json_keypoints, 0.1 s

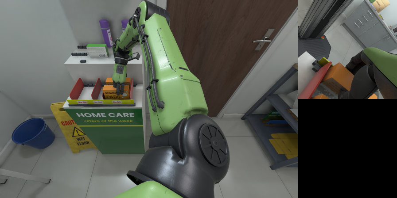R 457 -432 907, 19 11 -98, -47 88 1, 34, tips 15 22 124, 24 71 125, 6 71 125, -10 43 56. Base. Head -62 48. Camera 87 -70 1377, 32 -59 -74, -88 -47 0
{"arm": {"points": [434.1, -445.3, 1024.1, 469.3, -456.3, 906.8, 444.0, -408.7, 907.1], "thumb": [14.7, 21.8, 123.9], "index": [23.9, 70.5, 125.2], "middle": [6.0, 70.9, 124.8], "ring": [-9.9, 42.9, 55.8]}, "base": [0.0, 0.0, 0.000], "head": [-1.081, 0.837]}

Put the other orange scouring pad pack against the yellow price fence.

{"arm": {"points": [433.8, -445.4, 1023.4, 466.2, -451.2, 906.1, 446.5, -414.0, 906.4], "thumb": [15.2, 25.3, 123.4], "index": [23.4, 68.5, 124.7], "middle": [6.1, 69.4, 124.3], "ring": [-9.9, 42.5, 56.2]}, "base": [0.1, 0.0, 0.001], "head": [-1.079, 0.837]}
